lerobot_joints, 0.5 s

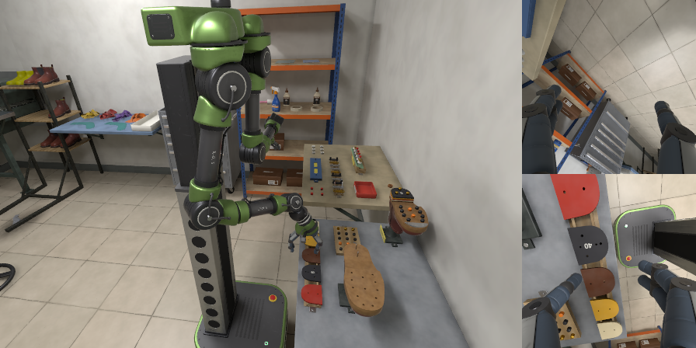R joints -39 -22 101 -30 -53 -125, 318 -80 873, -4 2 -100, -100 6 4, 79, tips 0 -48 146, 12 49 147, -12 49 147. L joints 79 -14 117 -28 -108 -33, 83 564 1005, -2 48 -88, -70 -63 -33, 126, tips 0 75 145, 12 -74 147, -12 -74 147. Torso joints 818. Base. Camera 306 -954 1703, -16 86 -48, 99 16 -3
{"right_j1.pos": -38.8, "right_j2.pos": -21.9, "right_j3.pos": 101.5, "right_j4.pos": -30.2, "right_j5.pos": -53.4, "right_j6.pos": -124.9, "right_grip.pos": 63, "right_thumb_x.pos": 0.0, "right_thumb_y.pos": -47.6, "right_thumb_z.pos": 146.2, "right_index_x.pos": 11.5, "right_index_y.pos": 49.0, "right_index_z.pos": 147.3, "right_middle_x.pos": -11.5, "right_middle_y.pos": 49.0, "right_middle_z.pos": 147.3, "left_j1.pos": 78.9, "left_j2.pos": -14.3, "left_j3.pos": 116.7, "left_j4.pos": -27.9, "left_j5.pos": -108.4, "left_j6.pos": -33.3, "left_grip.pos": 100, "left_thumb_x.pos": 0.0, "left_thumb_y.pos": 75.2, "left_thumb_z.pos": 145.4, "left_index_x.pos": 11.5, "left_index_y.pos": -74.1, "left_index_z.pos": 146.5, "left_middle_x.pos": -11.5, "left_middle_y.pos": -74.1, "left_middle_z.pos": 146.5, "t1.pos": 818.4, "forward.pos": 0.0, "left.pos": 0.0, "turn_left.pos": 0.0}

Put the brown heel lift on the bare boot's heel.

{"right_j1.pos": -46.0, "right_j2.pos": -9.7, "right_j3.pos": 81.6, "right_j4.pos": -37.7, "right_j5.pos": -48.7, "right_j6.pos": -114.4, "right_grip.pos": 72, "right_thumb_x.pos": 0.0, "right_thumb_y.pos": -54.6, "right_thumb_z.pos": 145.2, "right_index_x.pos": 11.5, "right_index_y.pos": 54.0, "right_index_z.pos": 146.3, "right_middle_x.pos": -11.5, "right_middle_y.pos": 54.0, "right_middle_z.pos": 146.3, "left_j1.pos": 78.9, "left_j2.pos": -14.4, "left_j3.pos": 116.7, "left_j4.pos": -27.9, "left_j5.pos": -108.4, "left_j6.pos": -33.4, "left_grip.pos": 100, "left_thumb_x.pos": 0.0, "left_thumb_y.pos": 75.2, "left_thumb_z.pos": 145.4, "left_index_x.pos": 11.5, "left_index_y.pos": -74.1, "left_index_z.pos": 146.5, "left_middle_x.pos": -11.5, "left_middle_y.pos": -74.1, "left_middle_z.pos": 146.5, "t1.pos": 818.4, "forward.pos": 0.0, "left.pos": 0.0, "turn_left.pos": 0.0}
